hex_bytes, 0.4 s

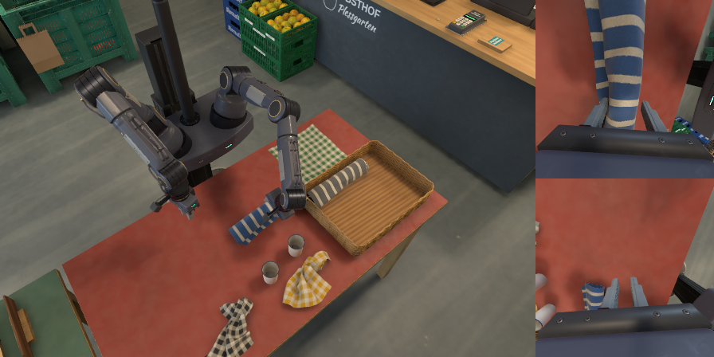R -286 1044 622, 0 100 0, -79 1 61, 20. L 4 1168 724, -32 86 41, -53 -51 68, 59. Base. Camera 1216, -1 80 59, 100 1 0

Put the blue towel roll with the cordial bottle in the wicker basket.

800800800800800800D0D7FF84C821B5C7FC8053E9800800800
